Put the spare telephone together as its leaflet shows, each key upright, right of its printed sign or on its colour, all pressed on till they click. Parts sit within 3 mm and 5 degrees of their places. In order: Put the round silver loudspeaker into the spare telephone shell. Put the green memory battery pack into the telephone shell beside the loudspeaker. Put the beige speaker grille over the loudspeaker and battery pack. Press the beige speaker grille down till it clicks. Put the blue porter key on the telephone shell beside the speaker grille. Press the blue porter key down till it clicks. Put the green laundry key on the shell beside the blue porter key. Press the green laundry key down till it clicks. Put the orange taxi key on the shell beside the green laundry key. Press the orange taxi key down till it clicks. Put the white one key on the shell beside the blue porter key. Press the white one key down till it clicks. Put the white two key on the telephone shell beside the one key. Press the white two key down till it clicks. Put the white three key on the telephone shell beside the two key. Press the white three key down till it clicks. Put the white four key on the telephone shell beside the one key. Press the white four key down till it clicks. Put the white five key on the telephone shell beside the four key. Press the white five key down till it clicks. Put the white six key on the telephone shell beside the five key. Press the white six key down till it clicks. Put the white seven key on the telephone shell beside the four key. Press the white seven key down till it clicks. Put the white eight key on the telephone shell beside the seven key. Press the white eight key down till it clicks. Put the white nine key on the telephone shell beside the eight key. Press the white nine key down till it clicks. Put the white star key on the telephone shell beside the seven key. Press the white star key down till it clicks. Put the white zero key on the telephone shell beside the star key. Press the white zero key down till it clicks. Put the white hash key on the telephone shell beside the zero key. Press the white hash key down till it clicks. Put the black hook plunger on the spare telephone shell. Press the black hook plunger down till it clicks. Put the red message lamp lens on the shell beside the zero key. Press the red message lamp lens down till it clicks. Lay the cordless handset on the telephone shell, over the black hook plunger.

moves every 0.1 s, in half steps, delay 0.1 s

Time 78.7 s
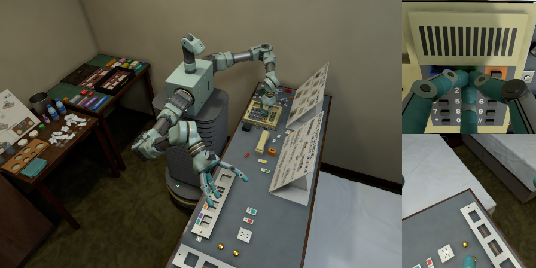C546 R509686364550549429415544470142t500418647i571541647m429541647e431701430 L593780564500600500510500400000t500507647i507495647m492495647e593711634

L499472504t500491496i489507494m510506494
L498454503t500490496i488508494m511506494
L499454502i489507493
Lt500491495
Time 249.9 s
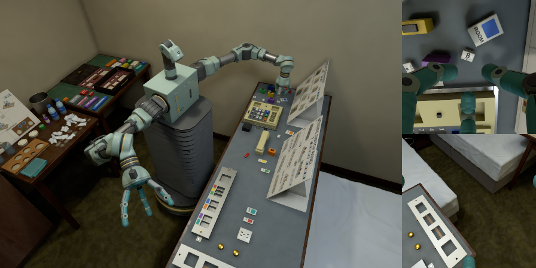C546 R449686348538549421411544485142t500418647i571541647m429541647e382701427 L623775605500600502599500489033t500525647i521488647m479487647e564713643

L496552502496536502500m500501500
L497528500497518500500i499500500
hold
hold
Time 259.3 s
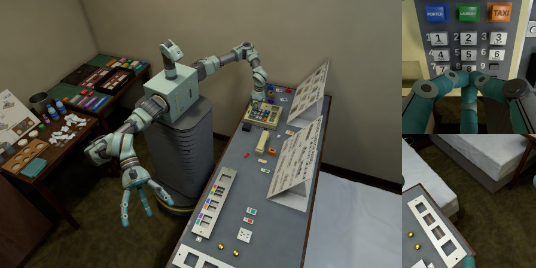C546 R449686348538549421411544485142t500418647i571541647m429541647e382701427 L577775572500600500508500400000t500507647i506496647m494497647e565710641

hold
L519490464t500494496i491505494m509505494
L540482427498504499500t500503499i501500498m500500498
L561482389498506499500t500514500i512494500m488494500
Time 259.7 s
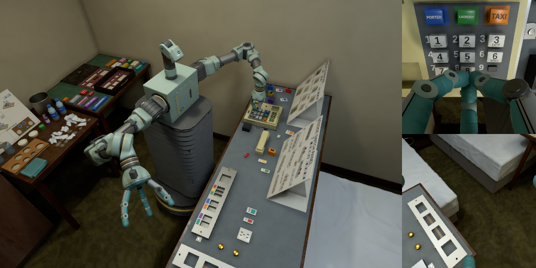C546 R449685348538549421411544485142t500418647i571541647m429541647e382701427 L580774568500600500507500400000t500508646i506496646m494497646e567709636

L573488367500508500500t500517500i515492500m485491500
L578494356500508500500
L581498353500508500500t500506500
L578508356498508499500t500501500m498498500
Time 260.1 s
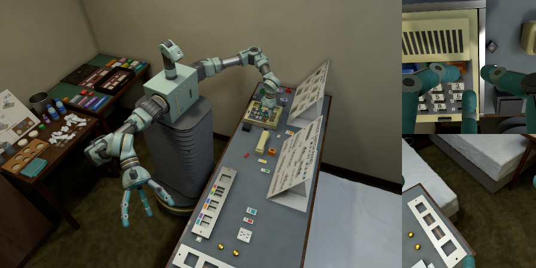C546 R449686348538549421411544485142t500418647i571541647m429541647e382701427 L593773545499600501503501400031t500524646i520489646m480488646e575707613

L574522365498508499500i501499500
L555548397
L535568434
L517558470
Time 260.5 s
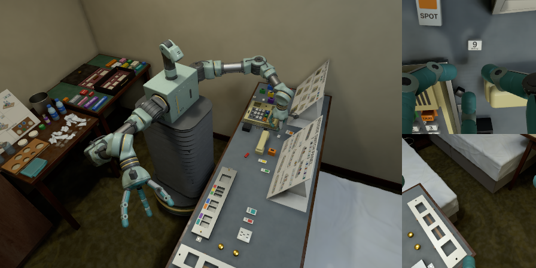C546 R449686348538549421411544485142t500418647i571541647m429541647e382701427 L602777527499600501499501400032t500524646i521488646m479488646e576709594

L509534492497502498500
hold
hold
hold
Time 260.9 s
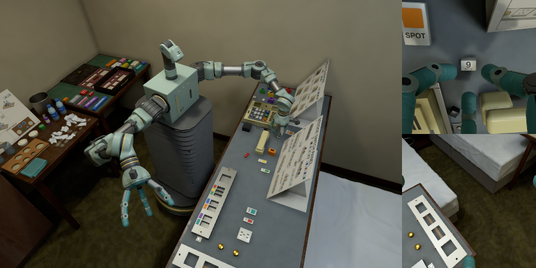C546 R449686348538549421411544485142t500418647i571541647m429541647e382701427 L604784524500600500499500400032t500524646i521488646m479488646e576714589

hold
L499516502
L499534504
L499540504
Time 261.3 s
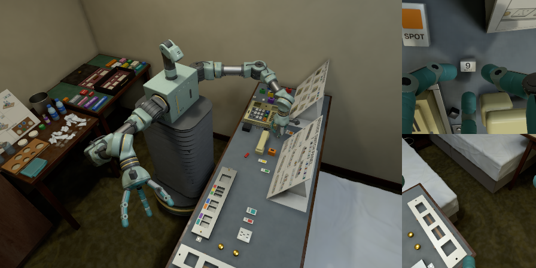C546 R449686348538549421411544485142t500418647i571541647m429541647e382701427 L604785524500600499499499400032t500524646i521488646m479488646e576714589

L499534504501502498500
L499522502
L498514503
L499506502500500500500
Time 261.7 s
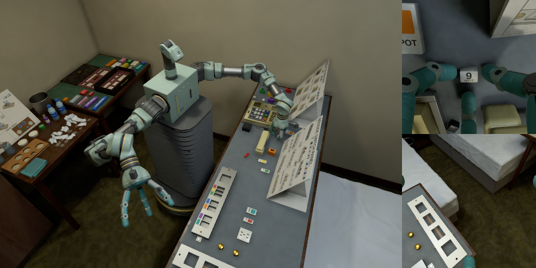C546 R449686348538549421411544485142t500418647i571541647m429541647e382701427 L604791524500600500498500400032t500524646i521488646m479488646e576718588

hold
hold
hold
Lt500492500i493504500m506504500
Lt500489500i490506500m509506500
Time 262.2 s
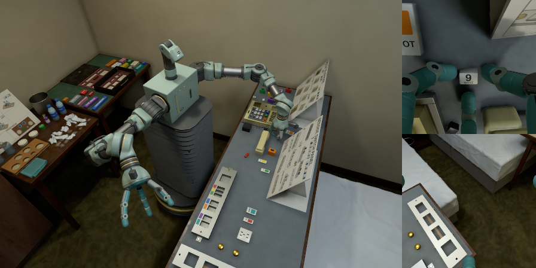C546 R449686348538549421411544485142t500418647i571541647m429541647e382701427 L604791524500600500498500400029t500523646i520489647m480488646e576718588

L498500503t500488500i490506500m510506500
Lt500500499i498501498m501500499
Lt500498497i495504496m502501497
Lt500495495i490506493m504502495
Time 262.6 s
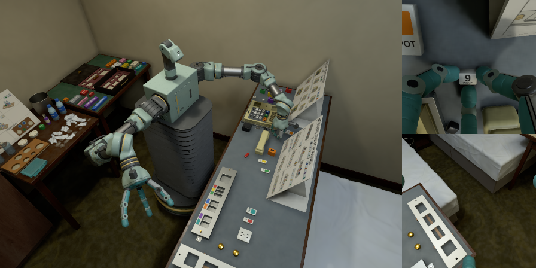C546 R449686348538549421411544485142t500418647i571541647m429541647e382701427 L604791524501600500498500400019t500518647i517490647m487492646e576718588

Li492506496m504503497
Lt500492497i493507496m504503498
Lt500493498i494508497
Lm502501500
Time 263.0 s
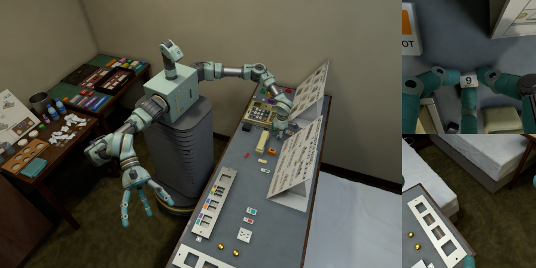C546 R449686348538549421411544485142t500418647i571541647m429541647e382701427 L604791524500600500498500400014t500517646i514489645m490495643e576718588

Li494509497
hold
L500498503
L500488503i495510496m502501499
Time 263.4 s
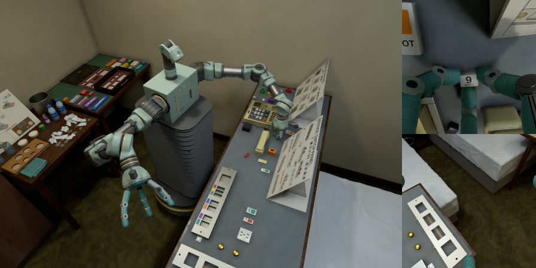C546 R449686348538549421411544485142t500418647i571541647m429541647e382701427 L604791524500600500498500400014t500518646i514490646m491494643e576718588

L500472503
L499440502
L494416508
L473408532500498500500
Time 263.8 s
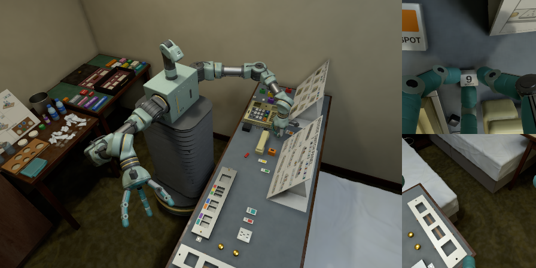C546 R449686348538549421411544485142t500418647i571541647m429541647e382701427 L604784525500600500498500400014t500518646i515491646m491495643e576714589

L450416563500494500500
L429442591500492500500
L415464609499492502500
L409484617499492502500
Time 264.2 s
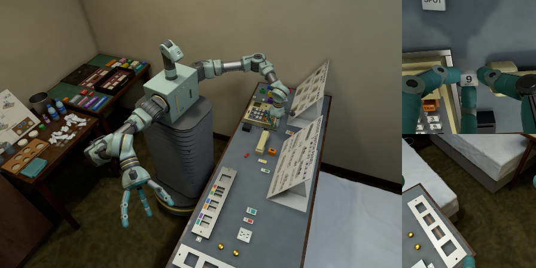C546 R449686348538549421411544485142t500418647i571541647m429541647e382701427 L594773536501600500501500400014t500518646i515491646m491495643e576707605

L407494620500492503500
L407506617502492501500i495510496
L411514611502492501500
L425530593502492501500
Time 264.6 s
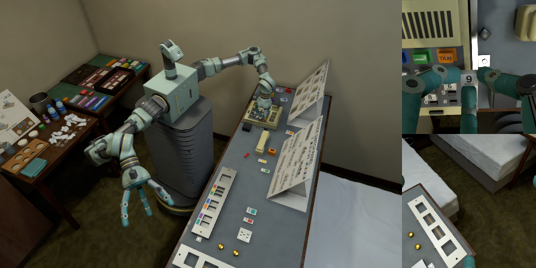C546 R449686348538549421411544485142t500418647i571541647m429541647e382701427 L579773555501600500506500400014t500518646i516491646m491495643e572708625

L443540572500494503500
L465534544
L483520522499498502500
hold
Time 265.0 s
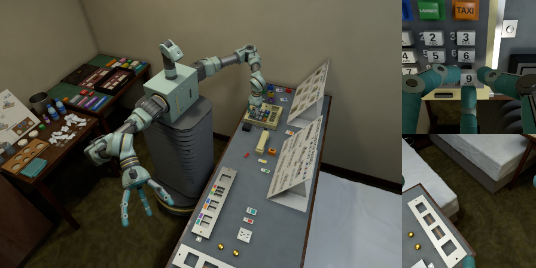C546 R449686348538549421411544485142t500418647i571541647m429541647e382701427 L572779564500600500508500400015t500518646i516492646m492495643e568712634

hold
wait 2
L500506503m500502499
L502514504500498500500
L503518502
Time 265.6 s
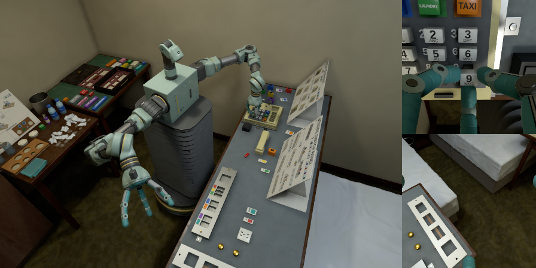C546 R449686348538549421411544485142t500418647i571541647m429541647e382701427 L572779564500600500509500400014t500518646i516492646m492495643e568712635

L502516501
L499512502
L498510503
L498506503
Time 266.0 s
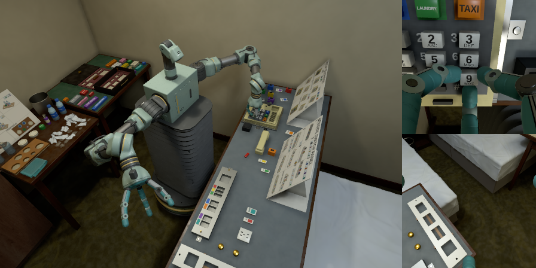C546 R449686348538549421411544485142t500418647i571541647m429541647e382701427 L572783564500600500510500400014t500518646i516492646m491496642e568714634

hold
hold
L500502503
hold
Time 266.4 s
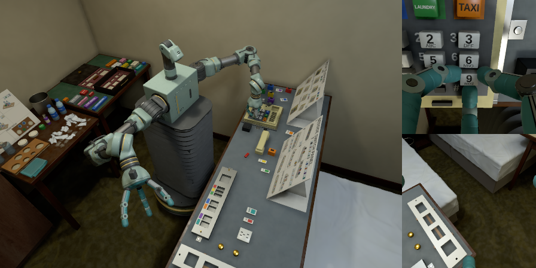C546 R449686348538549421411544485142t500418647i571541647m429541647e382701427 L572783565500600500510500400014t500518647i516492646m491496642e568714634

hold
Lt500496498i497504498m501500500
L500500503t500499500i500500501m501500500
Lt500501500i501499500m499499500
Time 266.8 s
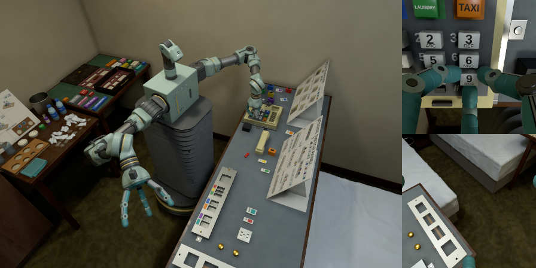C546 R449686348538549421411544485142t500418647i571541647m429541647e382701427 L572783564500600500510500400015t500518647i516492646m491496642e568714634

Lt500503500i503499500m497499500
Li503498500m496498500
hold
Lt500501500i504498501
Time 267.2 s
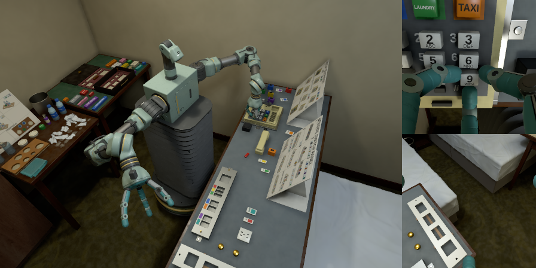C546 R449686348538549421411544485142t500418647i571541647m429541647e382701427 L572783564500600500509500400019t500522647i516492645m489494643e568714634

Li505497501
L500492503i506497502
L500476503i506497502
L500470503i506497502
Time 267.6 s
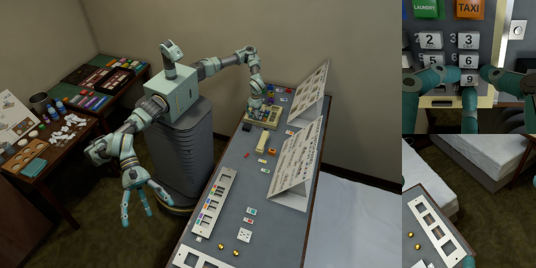C546 R449686348538549421411544485142t500418647i571541647m429541647e382701427 L572783564500600500510500400021t500522647i517491645m487494643e568714634

L499476502i503498501
Li499500500m497498502
L499494502i497500500m495497503
Lm495496503
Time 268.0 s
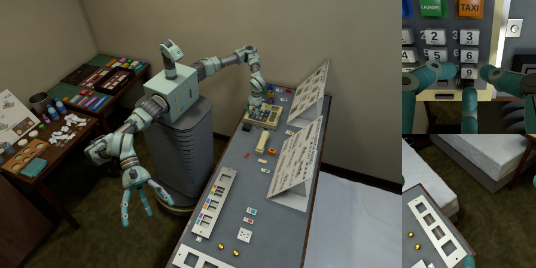C546 R449686348538549421411544485142t500418647i571541647m429541647e382701427 L572780565500600500510500400025t500522647i523489647m487493643e568712635

Lm496497502
Lt500495500i495502500m501500502
L502498501t500494500i495503500m503501501
Li494503499m504502500
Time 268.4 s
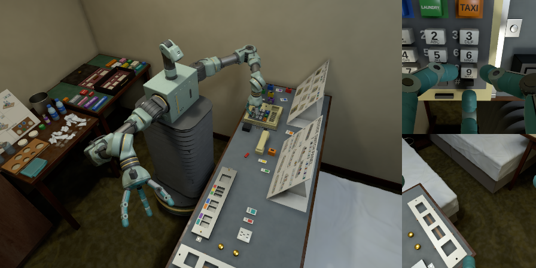C546 R449686348538549421411544485142t500418647i571541647m429541647e382701427 L572779565500600500510500400026t500521647i519489647m482490646e568712635

L503498500t500494500i494503500m505503500
L506498499t500494500i495503500m505503500
L506498499t500494500i495503500m505503500
L506498499t500494500i495503500m505503500
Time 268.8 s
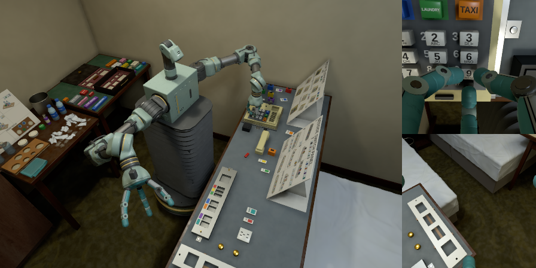C546 R449686348538549421411544485142t500418647i571541647m429541647e382701427 L573779564500600500510500400012t500513647i513493647m487493647e568712634

Lt500494500i495503500m505503500
Lt500494500i495503500m505503500
L499502502t500497499i497502499m504502499
L499508502t500495497i493504496m506504496
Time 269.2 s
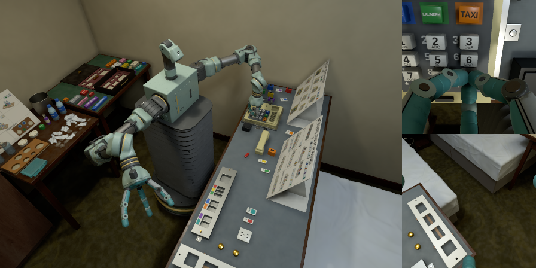C546 R449686348538549421411544485142t500418647i571541647m429541647e382701427 L574779564500600500510500400000t500507648i507495648m492495648e568712634

L499518502t500494497m507504496
L500522503m506504497
L499522504t500493497i492505496m507505496
L499516504t500491495i488508493m511507493
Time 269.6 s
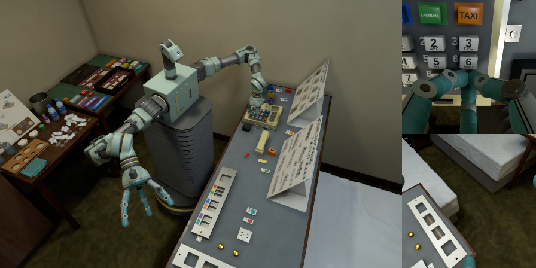C546 R449686348538549421411544485142t500418647i571541647m429541647e382701427 L574781564500600500510500400000t500506647i506495647m493496647e569713634

L499488504
L499460504
L498454503m511507494
L498462503
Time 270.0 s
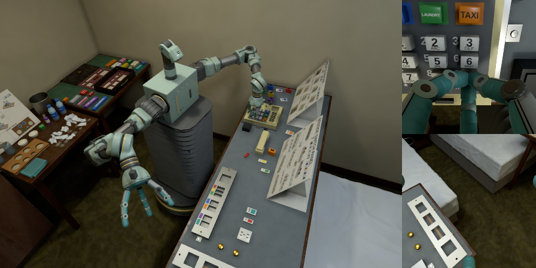C546 R449686348538549421411544485142t500418647i571541647m429541647e382701427 L574779564500600500510500400000t500506647i506496647m494496647e569712634

hold
Li489507493
hold
hold
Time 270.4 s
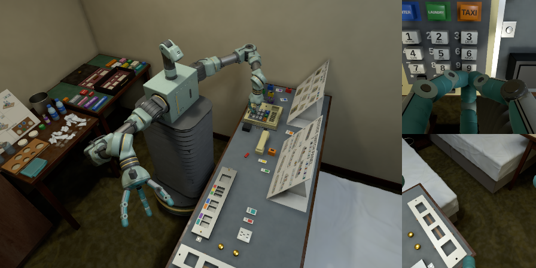C546 R449686348538549421411544485142t500418647i571541647m429541647e382701427 L574775564500600500510500400000t500506647i506496647m494496647e568710634

hold
L506492515501472498500t500495498i494504497m505504497
L513486530501442498500t500496498i495503497m505503497
L519484544500418497500
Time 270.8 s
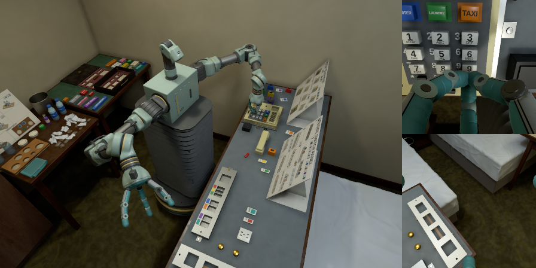C546 R449686348538549421411544485142t500418647i571541647m429541647e382701427 L574775564500600500512500401000t500506647i506496647m494496647e568710634

L521488551500410497500e480500540
L525492554500408497500m505503497
L525494554500408497500
L523496555500408497500
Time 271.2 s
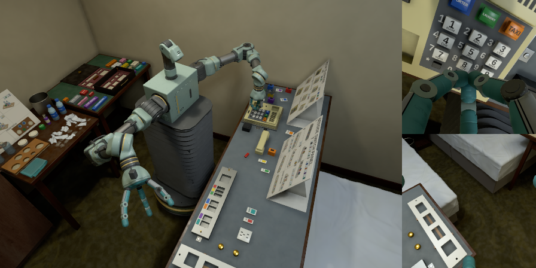C546 R449686348538549421411544485142t500418647i571541647m429541647e382701427 L578773573501600500562499422000t500506647i507496647m493496647e564711643

L523496555500410497500
L525496556501410496500t500496498
L526496555501408496500i495503497
L523498552500408497500
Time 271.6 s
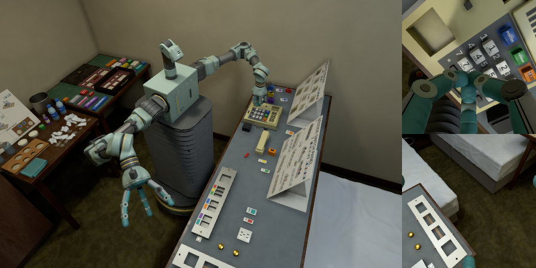C546 R449686348538549421411544485142t500418647i571541647m429541647e382701427 L582772581503600501593498463000t500506647i506496647m493496647e560713649

L523498552498408496500
L521498551498408496500
L521498551498410496500m505502497
L523500552498410496500
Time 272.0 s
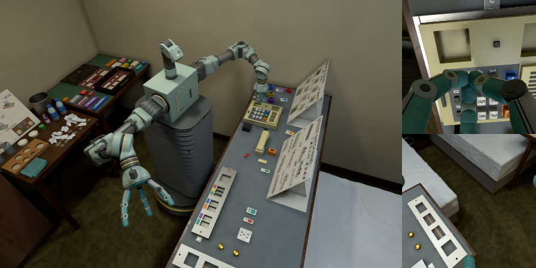C546 R449686348538549421411544485142t500418647i571541647m429541647e382701427 L586772590504600502599496514000t500506647i507495647m493496647e556714654

L525500554498410496500
L525500554498408493500
L525502554498408493500
L525502554498408493500
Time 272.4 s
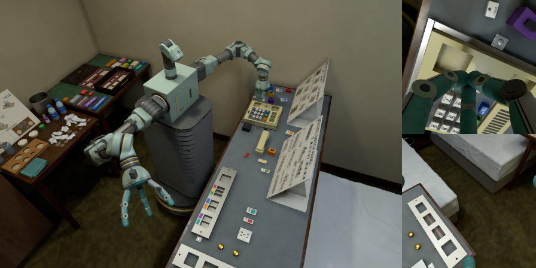C546 R449686348538549421411544485142t500418647i571541647m429541647e382700427 L590773598505600503579494562000t500506647i507495647m493495647e552715659

L523506555496408495500i495503497
L523508552496408495500
L521514551495410494500
L519522544495410494500i495502497
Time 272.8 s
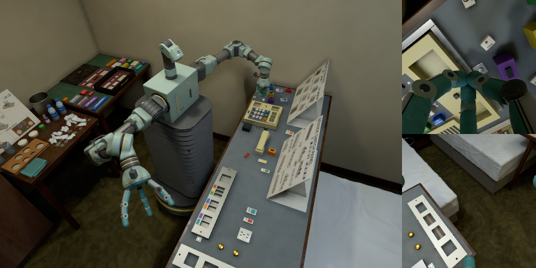C546 R449686348538549421411544485142t500418647i571541647m429541647e382700427 L594774606506600504543494590000t500506647i507495647m493495647e550716661

L515528536495414494500
L509522524496438495500
L505512514t500497497
L501502506498488499500t500497498
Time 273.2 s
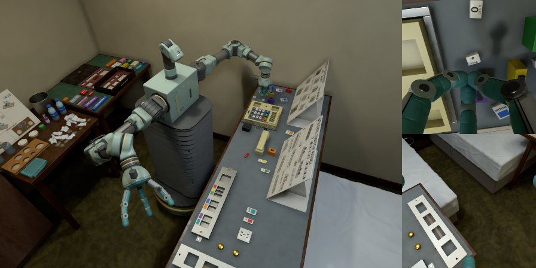C546 R449686348538549421411544485142t500418647i571541647m429541647e382700427 L597778613507600505494496600000t500506647i507495647m493495647e547717664

L499500502500496500500
hold
hold
hold
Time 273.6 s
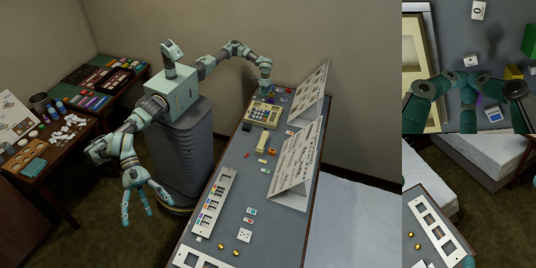C546 R449686348538549421411544485142t500418647i571541647m429541647e382700427 L597778613507600505491496600000t500506646i507495647m493495647e547717664

L498522499
L500546497
L500554497
L500546500
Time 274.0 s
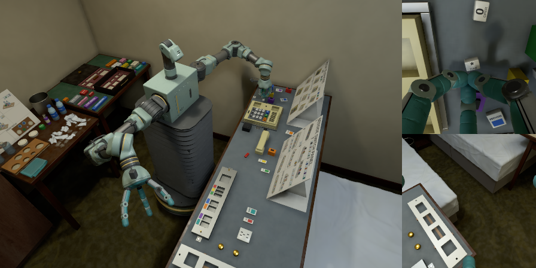C546 R449686348538549421411544485142t500418647i571541647m429541647e382700427 L597783612507600505491496600000t500506646i507495647m493495647e548717663

L499530502
L499518504
L502506517
L506502529
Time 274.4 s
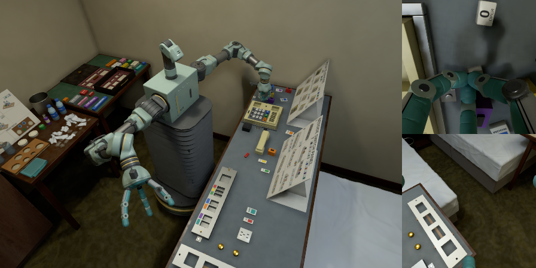C546 R449686348538549421411544485142t500418647i571541647m429541647e382700427 L597788612507600505491496600000t500506646i507495647m494495647e548718663

L509502542t500493497i491505495m508505495
L509500544t500492496i489507494m510507494
L506498535t500492496
L503492522t500492496m510507494
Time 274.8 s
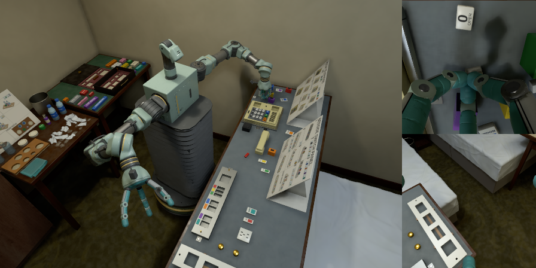C546 R449686348538549421411544485142t500418647i571541647m429541647e382700427 L599788619507600505491496600000t500506646i506495647m494495646e546718665

L500482510
L499472504t500494497i492505495m508505496
L497474500t500492497i491506495m509506495
Lt500492496i490507494m510507494
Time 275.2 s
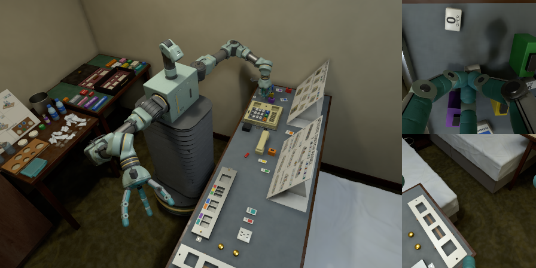C546 R449686348538549421411544485142t500418647i571541647m429541647e382700427 L599785620507600505491496600000t500506647i506496647m494496647e545717666

Lt500491495i489508493m511507493
Lt500491495
hold
Lt500494497i492505496m508505496
L506496502496488505500t500496498i494504497m505503497
L515492506492468511500t500506499i503499498m497499498
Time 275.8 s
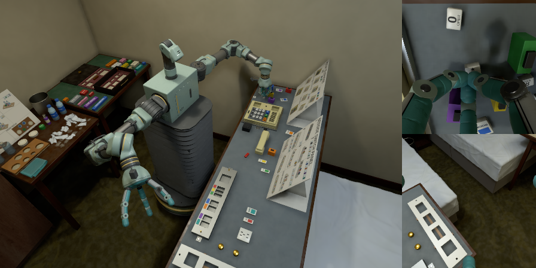C546 R449686348538549421411544485142t500418647i571541647m429541647e382700427 L599785620507600505491496599000t500506647i506495647m494495647e545717666

L520492507488460513500t500515499i512494499m488494499
L514494505490468510500t500518500i515492500m486492500
Li512493501
L500496503
